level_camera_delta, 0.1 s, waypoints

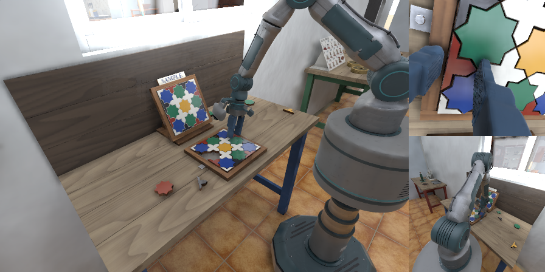R 102 571 868, -18 97 -17, -71 -24 -66, 39. Base. Camera 611, -2 55 83, 100 4 0

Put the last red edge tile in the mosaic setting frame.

R500492500500498500501 B500499500
